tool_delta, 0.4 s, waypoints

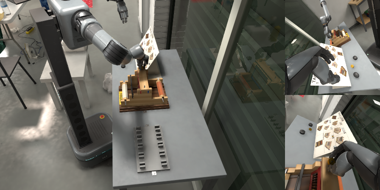R -5 896 1195, -1 100 -1, 40 1 92, 17, tips 16 30 123, 25 66 125, 6 62 123, -14 42 57. L -159 770 1668, 10 99 -3, -39 7 92, 52, tips 17 -12 124, 27 -81 125, 6 -81 125, -13 -40 66. Base. Camera 1105, 0 70 71, 100 0 0

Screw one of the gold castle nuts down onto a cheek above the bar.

R503500499498500593485t504515496i499489497m500494498r500499500 L501501500501499500499t500500500i500500500m500500500r500500499 B500500500
